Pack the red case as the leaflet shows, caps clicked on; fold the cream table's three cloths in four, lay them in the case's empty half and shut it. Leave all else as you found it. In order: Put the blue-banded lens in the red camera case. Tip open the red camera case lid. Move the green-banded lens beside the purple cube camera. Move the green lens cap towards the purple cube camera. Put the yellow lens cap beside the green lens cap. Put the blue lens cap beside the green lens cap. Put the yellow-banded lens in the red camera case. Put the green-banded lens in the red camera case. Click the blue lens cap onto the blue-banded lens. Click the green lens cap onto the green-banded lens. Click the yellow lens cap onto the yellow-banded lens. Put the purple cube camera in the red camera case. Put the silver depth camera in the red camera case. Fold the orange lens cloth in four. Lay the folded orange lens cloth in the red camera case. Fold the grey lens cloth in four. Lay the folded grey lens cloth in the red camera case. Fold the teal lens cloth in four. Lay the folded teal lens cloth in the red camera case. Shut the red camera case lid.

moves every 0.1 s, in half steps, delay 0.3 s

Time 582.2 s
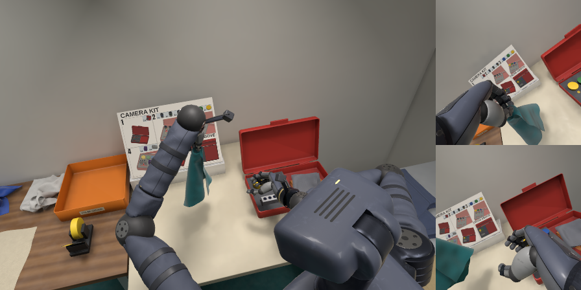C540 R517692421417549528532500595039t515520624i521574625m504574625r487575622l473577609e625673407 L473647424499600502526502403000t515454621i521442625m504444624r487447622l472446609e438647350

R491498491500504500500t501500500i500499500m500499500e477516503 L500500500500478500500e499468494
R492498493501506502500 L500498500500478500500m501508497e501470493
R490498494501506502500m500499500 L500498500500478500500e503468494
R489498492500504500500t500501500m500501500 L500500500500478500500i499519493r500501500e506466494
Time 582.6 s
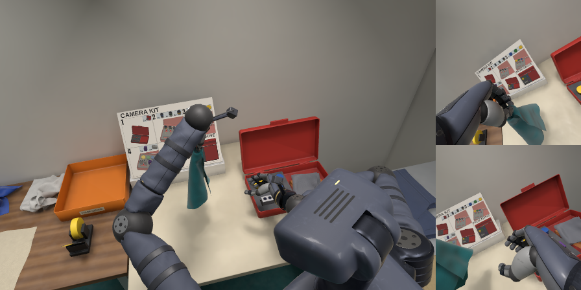C540 R515691420419549531536500593038t515521624i521574625m504574625r487574622l473576609e619677408 L473647424498600502543503410000t515453621i521442625m504444624r487447622l472446609e439640349

R491498491500504500500m500500501 L500500500500478500500e510466497
R492498493500506500500e475520500 L502498499500480500500t504475486e510468497
R492498493500506500500m500499500e476526497 L502498499500480500500i500519492r500501500e512468496
R491498491501504502500r500499500l500499500e476524497 L500500500500478500500m500508496l500501500e512468496
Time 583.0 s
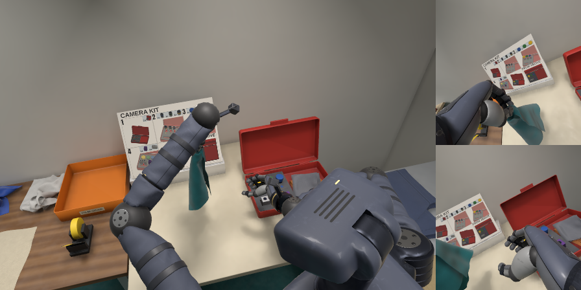C540 R513691418420549534539500592037t515521624i521573625m504574625r487574622l473576609e614678409 L473647424498600502557503418000t515454621i520442625m504445624r487447622l472446609e440633348

R491498491501504502500i500499500 L500500500500478500500e514468497
R491498491500506500500 L500500500500478500500t504474486e517468498
R492498493500506500500e474514498 L500498500500478500500e517468498
R490498494501504502500e476520497 L499498498500478500500e518466499
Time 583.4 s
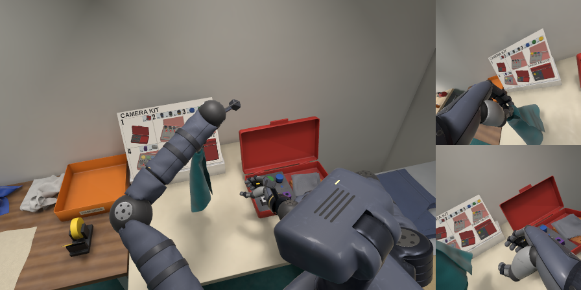C540 R511690417421548537543500590036t515521624i521573625m504573625r487573622l473575609e609683409 L473647424498600502569503428000t515454621i522442625m504445624r487448622l472446609e443626347

R490498494501504502500 L502498499501478502500e521470498
R491498491500506500500 L502500499501480502500e522472499
R491498491500506500500e474512498 L500500500500480500500e522472499
R491498491500504500500r500499500l500499500e476518493 L498500501500478500500e525474500
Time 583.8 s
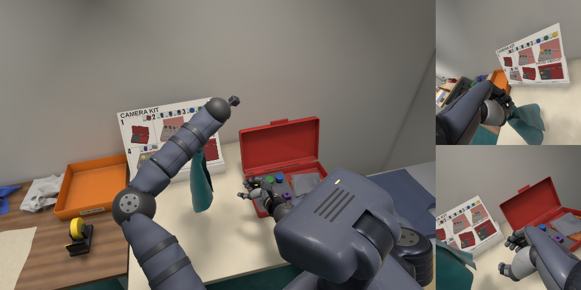C540 R509690415422548540546500589036t515521624i521572625m504573625r487573622l473575609e603686409 L473647424497600502580503440000t515453622i522442626m503445624r487448622l472447609e447620347

R491498491500504500500t500505499i500498500m500499500e477522492 L500498500500478500500
R492498493501506502500t499500500i500501500m499500500e476520493 L502498499498478501500e525482505
R492498493501506502500i500499500m500499500e475520491 L502500499498478501500e527480504
R492498493t500499500e479518491 L500500500500480500500
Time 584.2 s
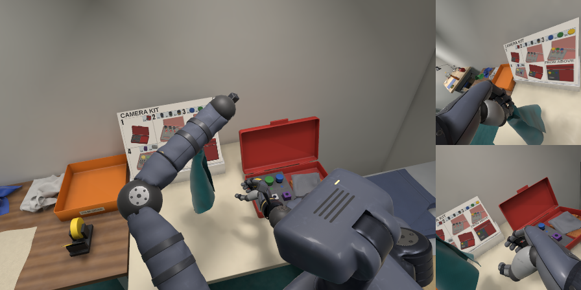C540 R507689414423548543549500587035t515522624i521572625m504572625r487572622l473574609e598689408 L473647424497600501589503454000t515453621i522442626m503445624r487448622l472447609e452615347

R493500495500504500500i500499500e482518492 L500500500500484500500e518490504
R494500497e486518491 L500500500500488500500
Re493512495
L499500498
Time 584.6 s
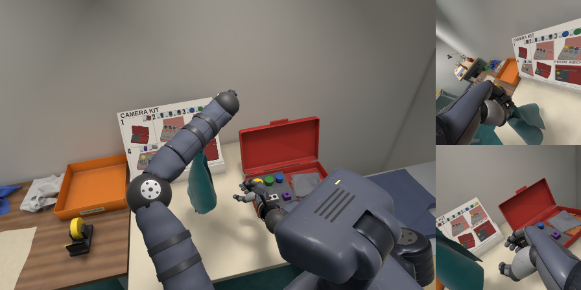C540 R506689413425547546552500585033t515523624i521571625m504572625r487572622l473574609e593693406 L473647424497600500594503467000t516453621i522442626m503445624r487448622l472447609e457612348

hold
hold
hold
hold
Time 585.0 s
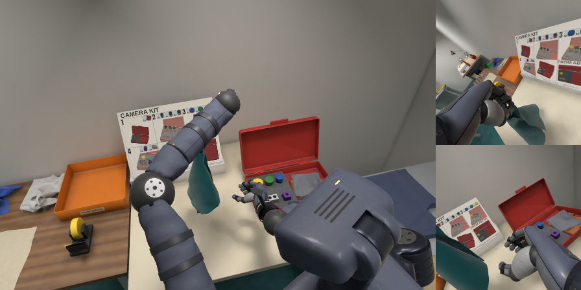C540 R505689412425547547553500585033t515523624i521571625m504572625r487572622l473574609e592695405 L473647424497600500595503470000t516453621i522442626m503445624r487448622l472447609e457611348

hold
hold
hold
hold
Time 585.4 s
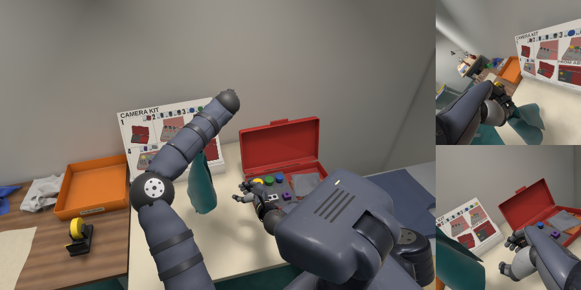C540 R505689412425547547553500585033t515523624i521571625m504572625r487572622l473574609e592695405 L473647424497600500595503470000t516453621i522442626m503445624r487448622l472447609e457611348

hold
hold
hold
hold
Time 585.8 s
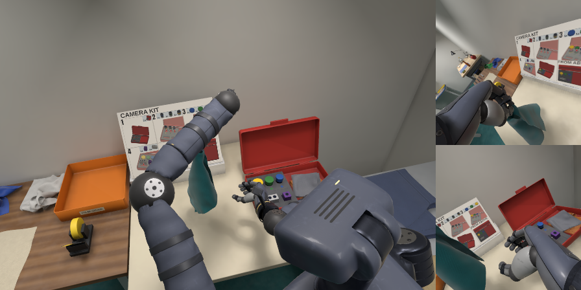C540 R505689412425547547553500585033t515523624i521571625m504572625r487572622l473574609e592695405 L473647424497600500595503470000t516453621i522442626m503445624r487448622l472447609e457611348

hold
hold
hold
hold
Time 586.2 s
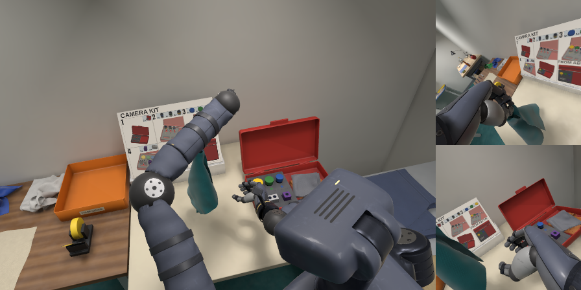C540 R505689412425547547553500585033t515523624i521571625m504572625r487572622l473574609e592695405 L473647424497600500595503470000t516453621i522442626m503445624r487448622l472447609e457611348

hold
hold
hold
hold
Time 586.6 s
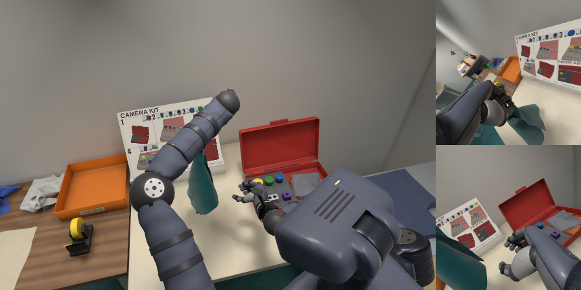C540 R505689412425547547553500585033t515523624i521571625m504572625r487572622l473574609e592695405 L473647424497600500595503470000t516453621i522442626m503445624r487448622l472447609e457611348

hold
hold
hold
hold
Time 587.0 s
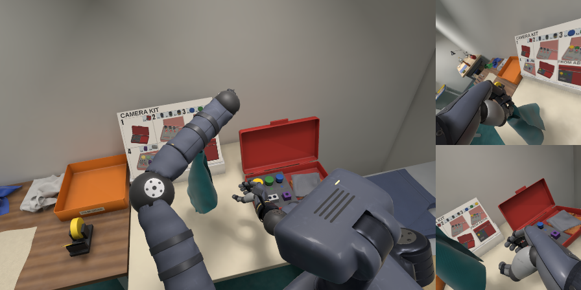C540 R505689412425547547553500585033t515523624i521571625m504572625r487572622l473574609e592695405 L473647424497600500595503470000t516453621i522442626m503445624r487448622l472447609e457611348

R494500506500498500500
R488502511500494500500r500499500l500499500
R482504517500490500500t500504500i500498500m500499500
R477504521500490500500t500501500i500499500
R476504522500488500500t500504500i500498500m500499500
R474504523500488500500t500499500i500500501
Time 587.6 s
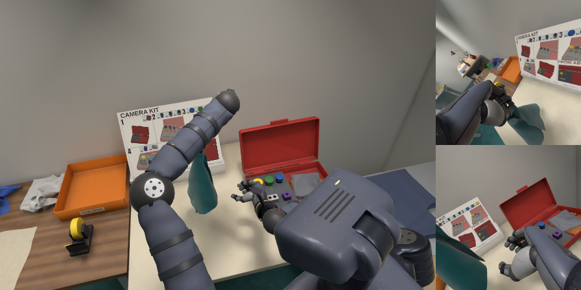C540 R503689414424547544550500586033t515523624i521571625m504571625r487571622l473574609e593694405 L473647424497600500595503470000t516453621i522442626m503445624r487448622l472447609e457611348

R476504522500488500500i500500501e509488504
R476504522500488500500t500499500i500499500r500499500l500499500e510488506
R476504522500488500500t500499500i500500499m500499500e509492504
R476504522500490500500i500500499e504494503
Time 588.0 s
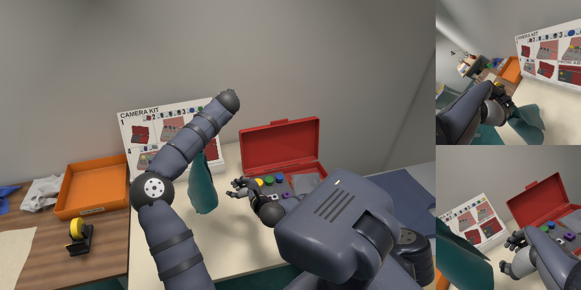C540 R498691419420547538543500590029t515525624i521570626m504570625r487571622l473573609e595693406 L473647424497600500595503470000t516453621i522442626m503445624r487448622l472447609e457611348

R475504520501490502500e499492503
R472504520500492500500
R471504518
R471504513
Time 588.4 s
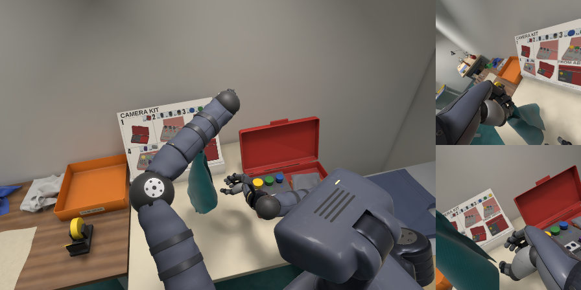C540 R492692423417547531535500594030t515524624i521569625m504570625r487570621l473572609e596691407 L473647424497600500595503470000t516453621i522442626m503445624r487448622l472447609e457611348

R470506512
R470504512
R478504510
R486502508
